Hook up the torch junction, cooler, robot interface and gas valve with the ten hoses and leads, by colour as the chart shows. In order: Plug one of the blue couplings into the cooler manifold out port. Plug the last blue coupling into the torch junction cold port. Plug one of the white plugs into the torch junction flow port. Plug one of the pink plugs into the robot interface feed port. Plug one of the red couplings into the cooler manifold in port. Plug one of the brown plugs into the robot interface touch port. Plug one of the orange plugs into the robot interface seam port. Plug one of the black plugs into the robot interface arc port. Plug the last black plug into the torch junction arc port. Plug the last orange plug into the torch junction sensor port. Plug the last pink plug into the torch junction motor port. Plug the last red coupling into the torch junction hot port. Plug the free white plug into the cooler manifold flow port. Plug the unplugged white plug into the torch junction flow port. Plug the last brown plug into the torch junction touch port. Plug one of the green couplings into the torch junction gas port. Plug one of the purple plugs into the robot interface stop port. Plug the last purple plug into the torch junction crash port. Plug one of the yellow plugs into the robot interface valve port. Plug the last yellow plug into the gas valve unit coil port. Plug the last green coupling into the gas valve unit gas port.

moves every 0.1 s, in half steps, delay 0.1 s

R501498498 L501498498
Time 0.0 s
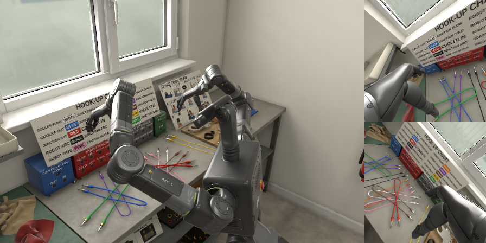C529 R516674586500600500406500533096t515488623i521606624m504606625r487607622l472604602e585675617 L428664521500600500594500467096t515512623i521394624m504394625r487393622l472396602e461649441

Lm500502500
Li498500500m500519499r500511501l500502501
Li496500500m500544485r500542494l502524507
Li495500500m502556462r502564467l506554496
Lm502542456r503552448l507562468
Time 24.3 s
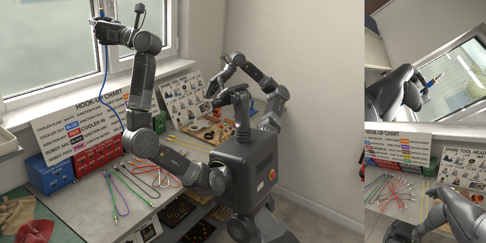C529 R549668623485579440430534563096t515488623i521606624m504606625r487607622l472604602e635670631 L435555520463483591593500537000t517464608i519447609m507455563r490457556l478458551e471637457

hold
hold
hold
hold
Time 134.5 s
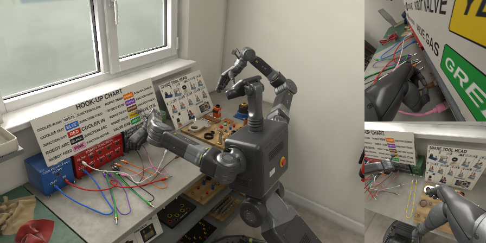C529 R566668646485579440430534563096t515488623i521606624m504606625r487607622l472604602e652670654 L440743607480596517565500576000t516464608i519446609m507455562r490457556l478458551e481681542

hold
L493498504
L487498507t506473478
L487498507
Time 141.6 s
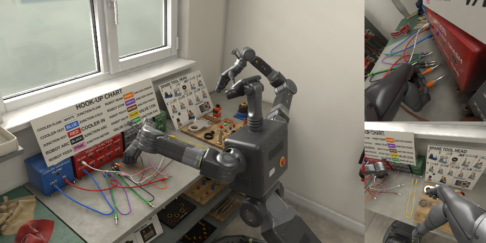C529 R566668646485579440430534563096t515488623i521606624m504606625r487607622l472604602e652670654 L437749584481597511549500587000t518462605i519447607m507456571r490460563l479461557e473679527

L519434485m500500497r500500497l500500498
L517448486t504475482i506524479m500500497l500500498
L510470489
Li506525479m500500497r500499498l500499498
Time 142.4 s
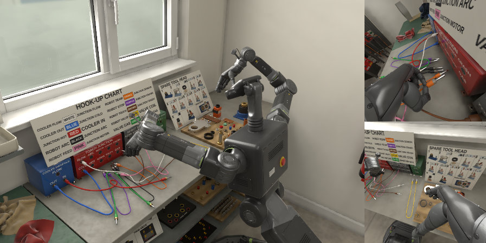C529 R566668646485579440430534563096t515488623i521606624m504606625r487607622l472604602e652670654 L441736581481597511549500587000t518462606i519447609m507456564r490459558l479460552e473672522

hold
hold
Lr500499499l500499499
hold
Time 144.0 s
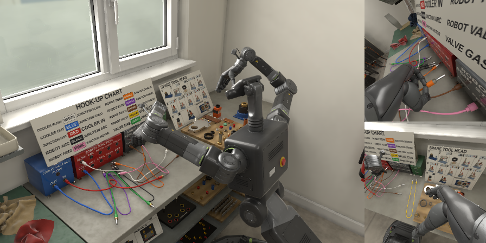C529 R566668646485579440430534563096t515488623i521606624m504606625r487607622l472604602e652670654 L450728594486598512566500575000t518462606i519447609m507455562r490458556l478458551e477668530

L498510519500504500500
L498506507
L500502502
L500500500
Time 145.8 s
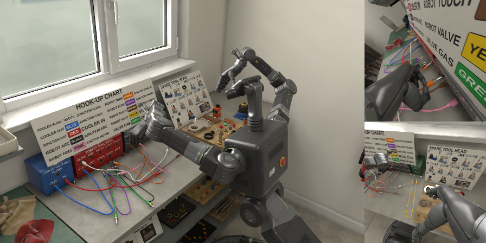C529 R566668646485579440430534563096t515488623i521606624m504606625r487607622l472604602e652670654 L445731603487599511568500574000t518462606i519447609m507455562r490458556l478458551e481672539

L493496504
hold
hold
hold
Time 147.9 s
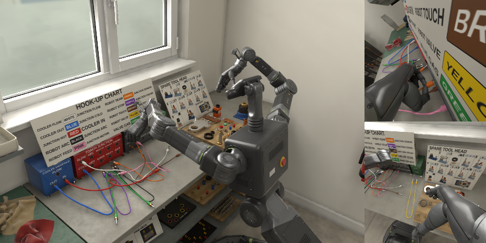C529 R566668646485579440430534563096t515488623i521606624m504606625r487607622l472604602e652670654 L440731607487598512565500576000t517462606i519447609m507455562r490458556l478458551e484675545

hold
L491498504
L494498501
L499498496
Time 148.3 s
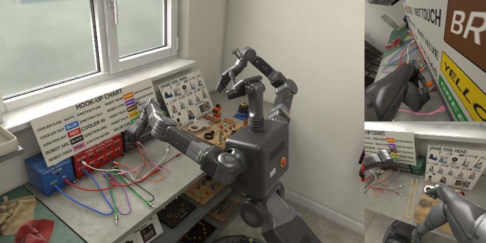C529 R566668646485579441430534563096t515488623i521606624m504606625r487607622l472604602e652670654 L440731607486598511565500576000t517461606i519447609m507455562r490458556l478458551e485676546

L502498493
hold
L503496495
hold
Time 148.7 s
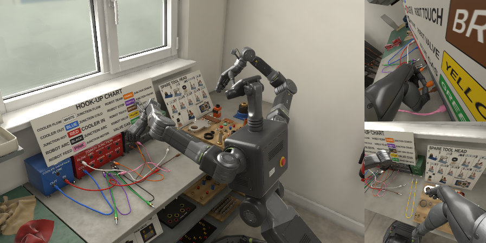C529 R566668647485579440430534563096t515488623i521606624m504606625r487607622l472604602e652670654 L440731607486598512565500576000t517461606i519447609m507455562r490458556l478458551e484675545

hold
hold
hold
hold
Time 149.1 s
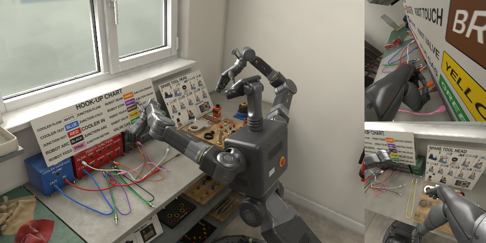C529 R566668646485579440430534563096t515488623i521606624m504606625r487607622l472604602e652670654 L440731607486598512565500576000t517462607i519447609m507455562r490458556l478458551e484675545

L503498495
hold
hold
hold
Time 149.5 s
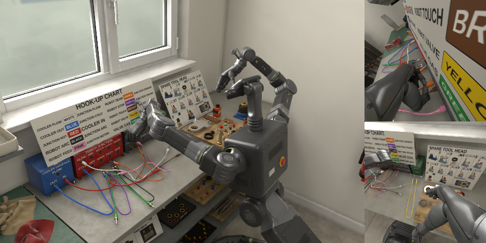C529 R566668646485579440430534563096t515488623i521606624m504606625r487607622l472604602e653670654 L440731607486598512565500576000t517462607i519447609m507455562r490458556l478458551e484675545

hold
hold
hold
hold
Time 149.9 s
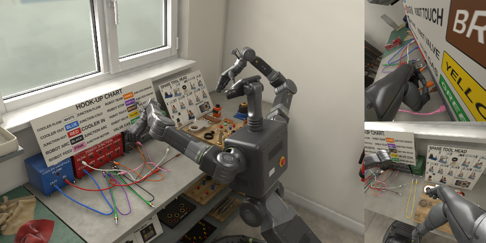C529 R566668646485579440430534563096t515488623i521606624m504606625r487607622l472604602e653670654 L440731607486598512565500576000t517462607i519447609m507455562r490458556l478458551e484675545

hold
hold
hold
hold
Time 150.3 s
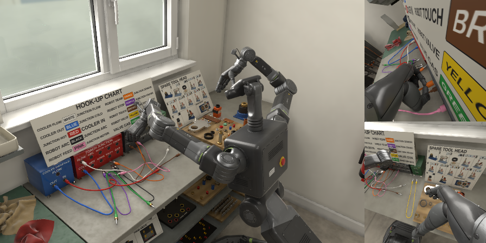C529 R566668646485579440430534563096t515488623i521606624m504606625r487607622l472604602e653670654 L440731607486598512565500576000t517462607i519447609m507455562r490458556l478458551e484675545

hold
hold
hold
L501498496t504476482i506524479m500500501l500500501
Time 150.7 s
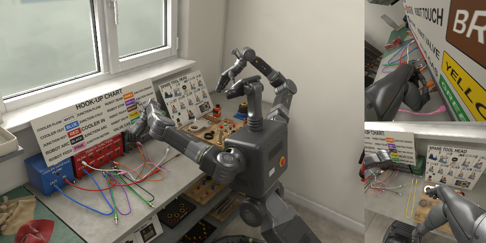C529 R566668646485579440430534563096t515488623i521606624m504606625r487607622l472604602e653670654 L440731607486598512565500576000t517462607i519447609m507455562r490458556l478458551e484675545

L501498498t502486492i503513489m500501505r500501502
Lt501500498i500497497m499499507r500501505l501501504
Lt501508501i499490499m499501509r500502509l501504506
Lt501509502i499490499l501503507
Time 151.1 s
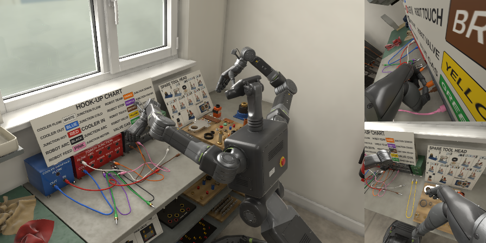C529 R566668646485579440430534563096t515488623i521606624m504606625r487607622l472604602e653670654 L440731607486598512565500576000t517462606i519446608m507456567r490459558l478458552e484675545

L500496498t500509501i499492500m500501504
L500484498t499503499i499497500m500500502r500500502
L504468493500498500500t500500499i500500501
L520450479500490500500m500500501l500500501
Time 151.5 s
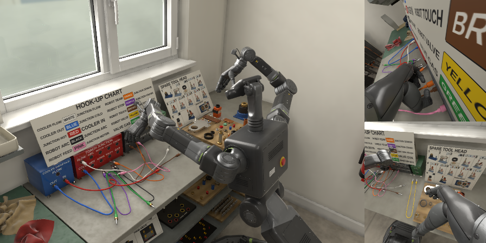C529 R566668646485579440430534563096t515488623i521606624m504606625r487607622l472604602e652670654 L440730607486598512565500576010t518471607i518436607m506456573r490460565l479461559e484675545

L535442459500478502500t500499500i500501500
L540452429502464501500
L538474402502454501500e475460438
L521498380500450502500e476448428
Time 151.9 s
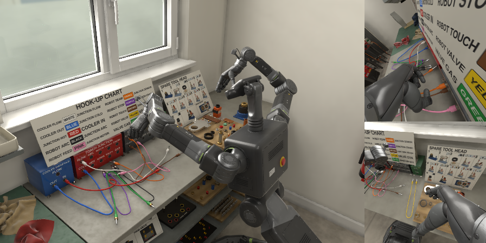C529 R566668646485579440430534563096t515488623i521606624m504606625r487607622l472604602e652670654 L446721601484598511554500584008t518470606i518436608m506456574r490460566l478461560e483668540

L507512367500448502500e478456419
L498520363500446500500e471478414
L496528371500448500500e477484423
L495538401498452500500e484498448
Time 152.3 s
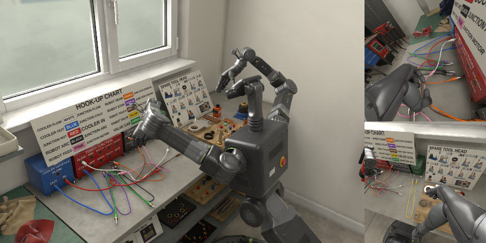C529 R566668646485579440430534563096t515488623i521606624m504606625r487607622l472604602e652671654 L448722577479598506523499597008t518469606i518436608m506456574r490460566l478461560e477661524

L498550433498458500500e486516475
L500566465498464500500e486536501
L501572485500470500500e490540517
L501566496500478500500e493538520
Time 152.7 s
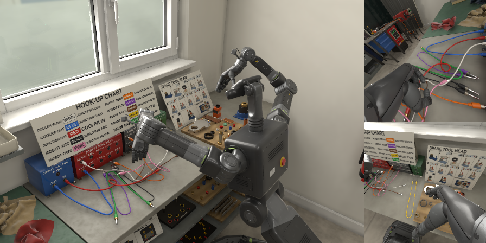C529 R566668646485579440430534563096t515488623i521606624m504606625r487607622l472604602e652670654 L447730563478597500498500600008t518469606i518436608m506456574r490460566l478461560e474663517

L500552498500486500500
L501540498500492500500
L500530498
L501520498
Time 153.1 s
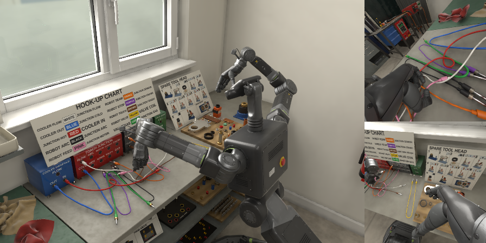C529 R566668646485579440430534563096t515488623i521606624m504606625r487607622l472604602e652671654 L447743562478597496483500599008t518469606i518436608m506456574r490460566l478461560e473669520

L499514496
hold
L500502498
hold
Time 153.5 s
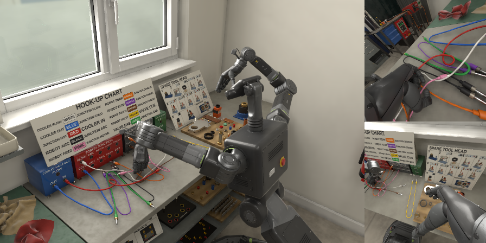C529 R566668646485579440430534563096t515488623i521606624m504606625r487607622l472604602e652671654 L447747562478597496483500599008t518469606i518436608m506456574r490460566l478461560e473671521

hold
Lt500496500i501505500
hold
Lt500496500i501505500
Li500505500
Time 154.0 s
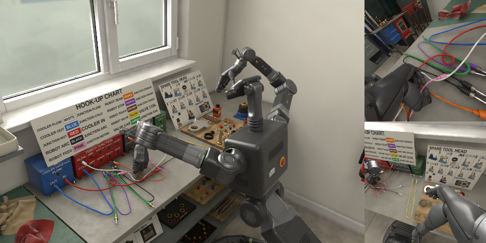C529 R566668646485579440430534563096t515488623i521606624m504606625r487607622l472604602e652671654 L447747562478597496483500599003t518466606i519440608m506456574r490460566l478461560e473671521

Lt500498500i500505500
Li500505500
Lt500498500i501505500
Lt500497500i501505499
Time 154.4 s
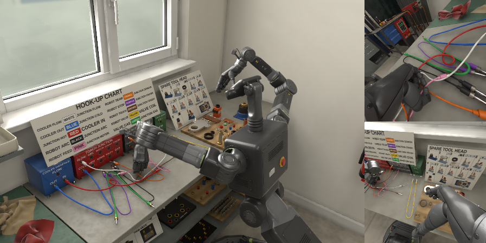C529 R566668646485579440430534563096t515488623i521606624m504606625r487607622l472604602e652671654 L447747562478597496483500599000t518464607i519445608m506456574r490460566l478461560e473671521

Lt500496500i501506499
Lt500495499i501506498
Lt500495499
Lt501494497i501506496
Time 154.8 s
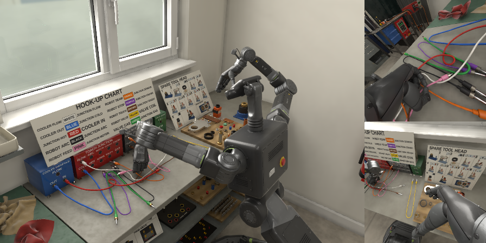C529 R566668646485579440430534563096t515488623i521606624m504606625r487607622l472604602e652671654 L447747562478597496483500599000t517463608i519448609m506456574r490460566l478461560e473671521

Lt503484489i503515488m500500498r500499498l501499498
Lt504475481i505522479m500500497r500500497
Lt505473478i506524477m500500497l501499497
Lt505474479i506524478m500500497r500500497l501500497
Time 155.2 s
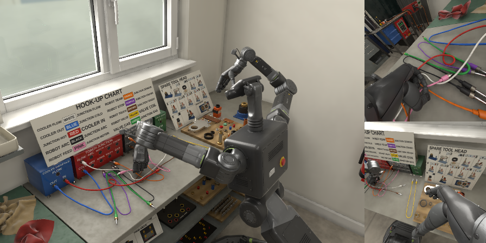C529 R566668646485579440430534563096t515488623i521606624m504606625r487607622l472604602e652671654 L447747562478597496483500599000t517461607i519449608m506456572r490460564l479460558e473671521

Lm500500497r500500497
Lt505474479m500500497r500500497l500500498
Lm500500497r500500497l500500498
Lm500500497l500500498
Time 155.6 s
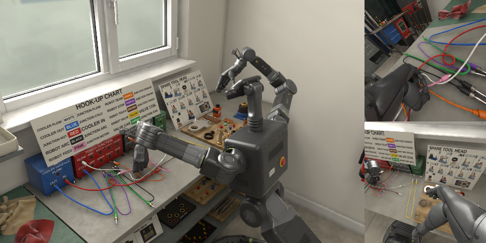C529 R566668646485579440430534563096t515488623i521606624m504606625r487607622l472604602e652671654 L447747562478597496483500599000t517461607i519449608m506456568r490460560l479460555e473671521

L505496497m500500497r500499497l500499498
L514494497500502500500t505474479m500500497l500499498
L527488500500504500500m500500497
L539480501500506502500m500499498r499499499l500499499
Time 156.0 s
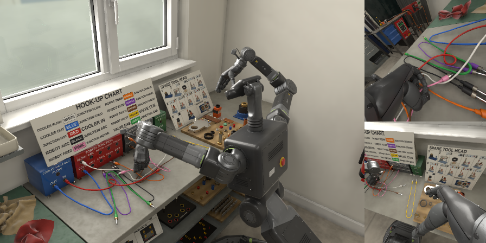C529 R566668646485579440430534563096t515488623i521606624m504606625r487607622l472604602e652671654 L449746562478597496484500599000t517461607i519449608m506456565r490459557l479459552e473671521

L541470507501512504500l500499499
L532462513500522508500m500499499
L516454523499536515500r500499499
L497448530499546521500
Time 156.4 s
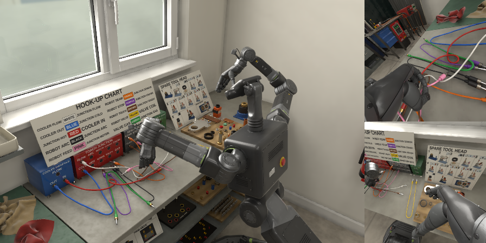C529 R566668646485579440430534563096t515488623i521606624m504606625r487607622l472604602e652671654 L455740564474596499495500600000t517461607i519449608m506455563r490458557l478458551e474666520

L482450535501552522500r500499499
L466462539505556519500
L454480542506556515500
L445498544504556509500
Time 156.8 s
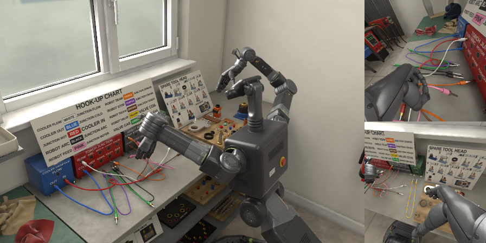C529 R566668646485579440430534563096t515488623i521606624m504606625r487607622l472604602e652671654 L451732572463592512530500595000t517461607i519449608m506455562r490457556l478458551e477659520

L448514539501550504500
L459526528500542498500e485526487
L478536511497528495500e481536490
L497544497493514489500
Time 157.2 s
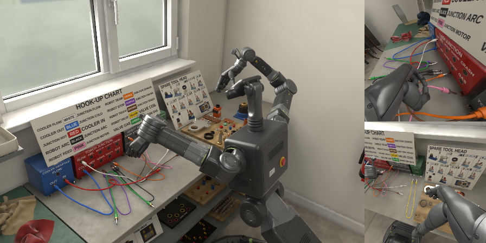C529 R566668646485579440430534563096t515488623i521606624m504606625r487607622l472604602e652670654 L442735580467591523558500581000t517461607i519449608m506455562r490457556l478458551e475661518

L510548489490506486500
L513544487490502486500
L515538486490502486500
L513534487491500488500
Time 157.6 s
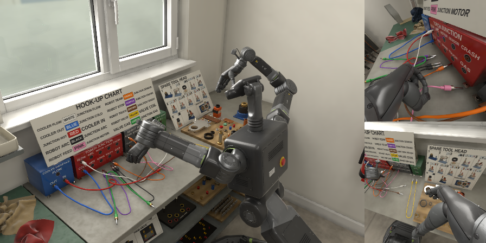C529 R566668646485579440430534563096t515488623i521606624m504606625r487607622l472604602e652670654 L444744578476595519562500579000t518461607i519449608m506455562r490457556l478458551e473667518

L510526489494500491500
L506518492494500493500
L505508495
L503502495
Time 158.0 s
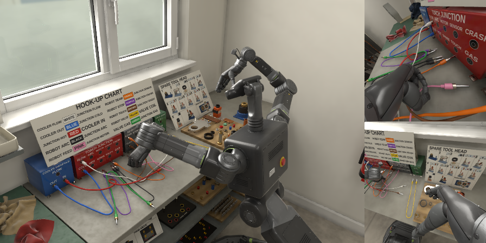C529 R566668646485579440430534563096t515488623i521606624m504606625r487607622l472604602e652670654 L446750577482597514562500579000t518461607i519449608m506455562r490457556l478458551e472670519

L501500496
hold
hold
hold
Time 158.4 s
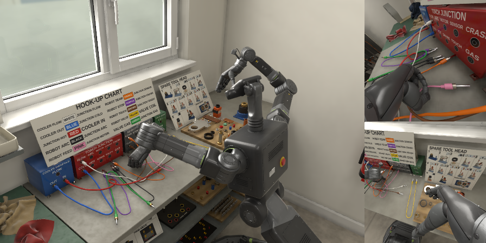C529 R566668646485579440430534563096t515488623i521606624m504606625r487607622l472604602e652670654 L446750576482597514562500579000t518461607i519449608m506455562r490457556l478458551e472670519

hold
hold
hold
hold
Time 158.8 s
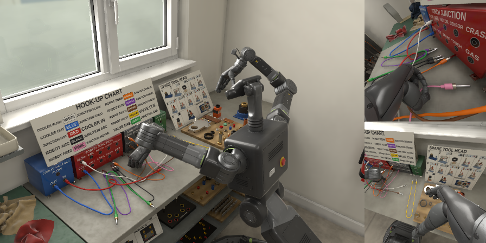C529 R566668646485579440430534563096t515488623i521606624m504606625r487607622l472604602e652670654 L446750576482597514562500579000t518461607i519449608m506455562r490457556l478458551e472670519

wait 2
Lt504475480i506523479m500500501
Lt502484489i503513489m500501504r500500503l501501502
Lt501500497i500497497m500503506r500501504l501502505
Lt500508501i499489500m500501509r500502508
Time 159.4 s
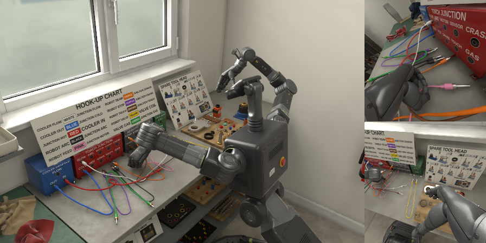C529 R566668646485579440430534563096t515488623i521606624m504606625r487607622l472604602e652670654 L446750576482597514562500579000t517461607i519449608m506455564r490458556l478459551e472670519

Lt500509501i498488500m500500507r500501504
Lt500509501i498489501m500499505l500500502
Lt500503499i499496500r500500502l500500502
Lt500500499i500501500m500500502
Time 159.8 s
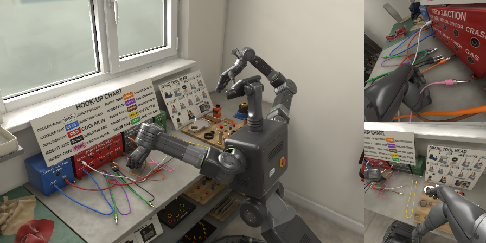C529 R566668646485579440430534563096t515488623i521606624m504606625r487607622l472604602e652670654 L446750576482597514562500579007t517469607i518437608m506457573r490459563l479460556e472670519

Li500502500l500500502
Lr500500502
hold
Ll500500501
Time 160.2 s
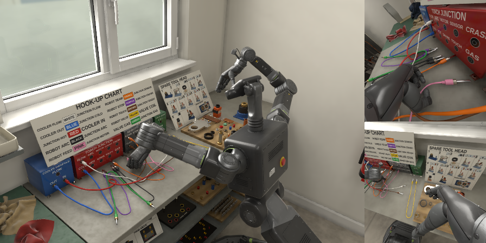C529 R566668646485579440430534563096t515488623i521606624m504606625r487607622l472604602e652670654 L446750576482597514562500579007t518469606i518437608m506457574r490459565l478460559e472670519

L500494498
L500486498
L497474495
L487468487500498500500
L474470475500496500500
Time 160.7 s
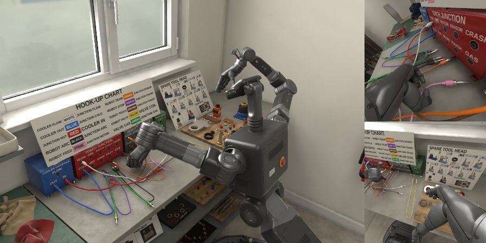C529 R566668646485579440430534563096t515488623i521606624m504606625r487607622l472604602e652670654 L446748576482597514562500579007t517469606i518437608m506457574r490459566l478461559e472669518

L459484465500492500500
L456502463500492500500
L466516471500494500500
L482524484
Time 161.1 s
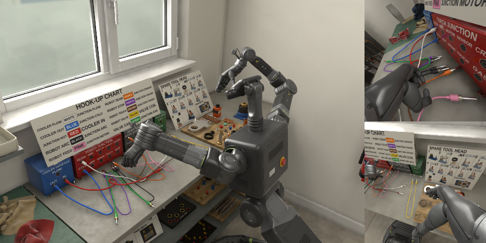C529 R566668646485579440430534563096t515488623i521606624m504606625r487607622l472604602e652670654 L439745571482597513559500581007t517469606i518437608m506457574r490459566l478461559e471668514

L492526494e491530498
L497524497e491532498
L499520496
L501512498
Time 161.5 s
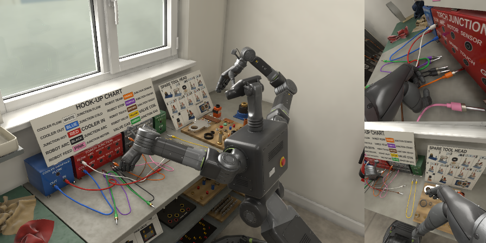C529 R566668646485579440430534563096t515488623i521606624m504606625r487607622l472604602e652671654 L436750569482597513558500582007t517469606i518437608m506457574r490459566l478461559e470673512

hold
hold
hold
L500500498
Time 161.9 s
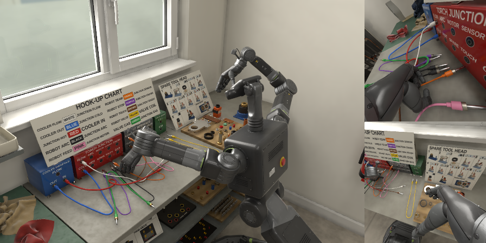C529 R566668646485579440430534563096t515488623i521606624m504606625r487607622l472604602e652670654 L436751569481597513558500582007t517469606i518437608m506457574r490459566l478461559e470674512

hold
Li500501500
hold
hold
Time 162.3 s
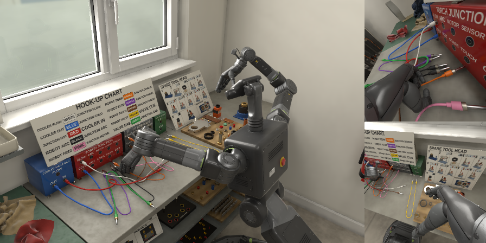C529 R566668646485579440430534563096t515488623i521606624m504606625r487607622l472604602e652670654 L436752569481597513558500582007t517469606i518437608m506457574r490459566l478461559e470674513

hold
hold
hold
hold
